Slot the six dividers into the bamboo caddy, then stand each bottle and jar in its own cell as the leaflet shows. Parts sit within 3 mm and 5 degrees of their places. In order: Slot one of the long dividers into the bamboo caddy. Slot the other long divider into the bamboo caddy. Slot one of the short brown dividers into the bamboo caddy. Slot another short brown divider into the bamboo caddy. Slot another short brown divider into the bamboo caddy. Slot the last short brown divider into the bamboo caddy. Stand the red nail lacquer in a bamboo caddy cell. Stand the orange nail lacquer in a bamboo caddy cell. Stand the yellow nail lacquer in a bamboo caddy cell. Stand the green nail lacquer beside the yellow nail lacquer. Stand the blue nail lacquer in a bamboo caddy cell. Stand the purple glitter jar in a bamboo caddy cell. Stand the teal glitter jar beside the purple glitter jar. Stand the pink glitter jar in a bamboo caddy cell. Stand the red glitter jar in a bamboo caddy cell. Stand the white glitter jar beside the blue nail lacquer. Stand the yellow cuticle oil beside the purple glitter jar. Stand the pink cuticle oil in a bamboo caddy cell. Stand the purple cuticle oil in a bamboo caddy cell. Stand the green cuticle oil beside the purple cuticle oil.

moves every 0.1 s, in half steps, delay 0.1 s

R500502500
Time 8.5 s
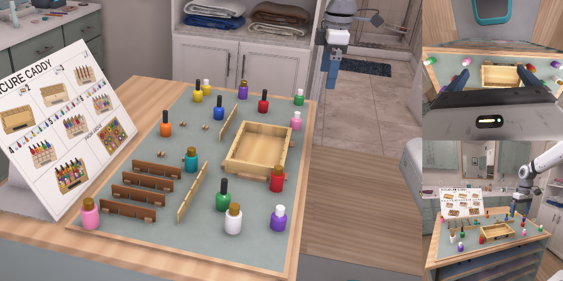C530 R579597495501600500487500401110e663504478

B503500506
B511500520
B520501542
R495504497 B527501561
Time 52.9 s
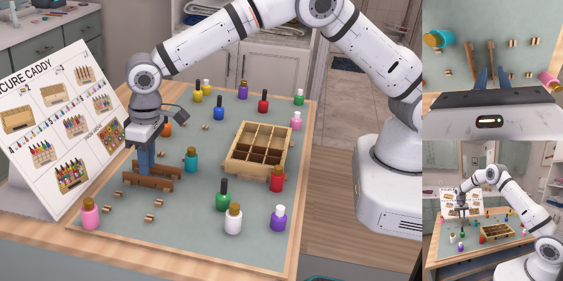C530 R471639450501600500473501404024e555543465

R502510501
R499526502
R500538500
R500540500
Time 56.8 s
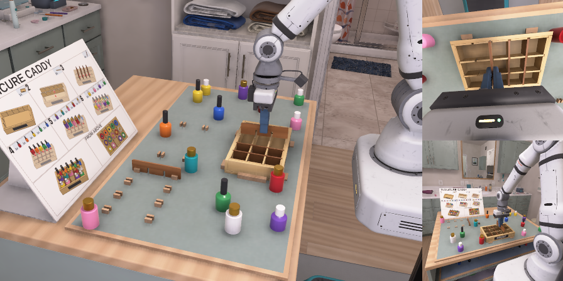C530 R544635495506600498473500404003e602509485

R498512499
R497514501
R497514501
R497514501
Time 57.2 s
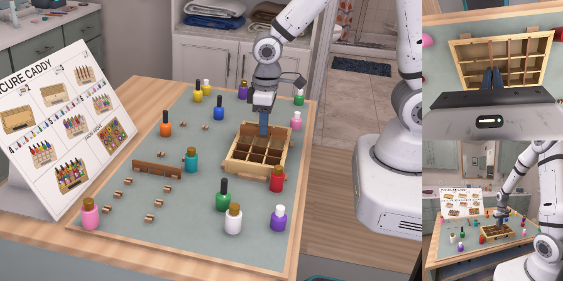C530 R543637495506600498473500404003e600509485

R497512501
R500512500501500503500
R502512501501500506500
R503514499503500507500
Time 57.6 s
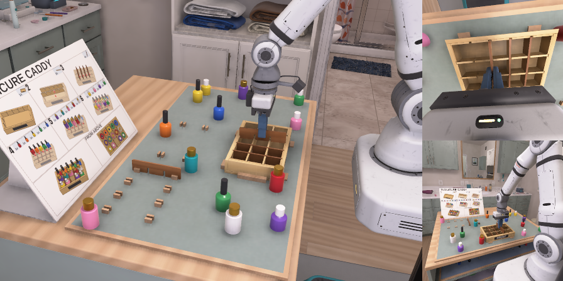C530 R543639495506600499473500404003e599510485

R500512500503500507500
R501512498501500506500
R500512500
R500514500
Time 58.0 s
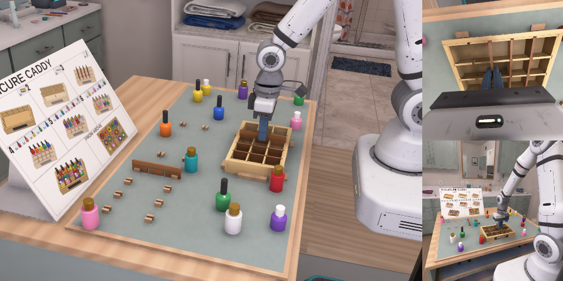C530 R543641495501600500473500404003e599510485

R500514500
R500512500
R500512500
R500512500
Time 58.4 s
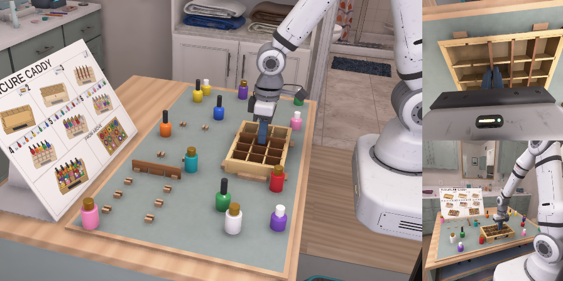C530 R543643495501600500473500404003e597511486

R500512500
R500510500
R500508500
R500506500
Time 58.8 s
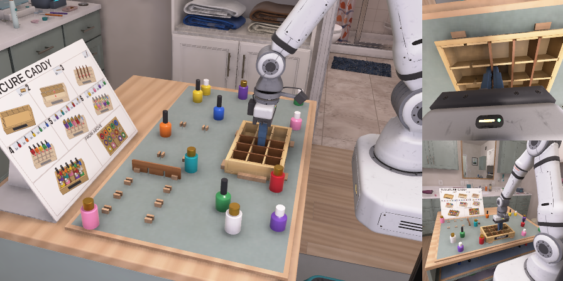C530 R543645495501600500473500404003e595511486

hold
hold
R500502500
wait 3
R500504500500500500513
hold
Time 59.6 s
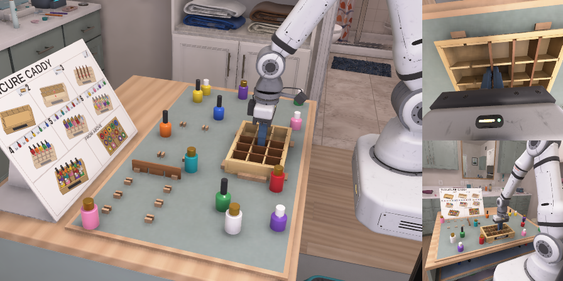C530 R543645495501600500473500404003e595511486

R500506500
hold
hold
hold
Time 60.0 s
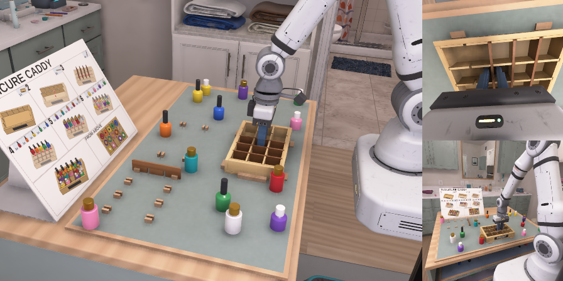C530 R543646495501600500473500404016e595512486

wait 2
R502472501
R498442499
R487418491
R466414482500500500508
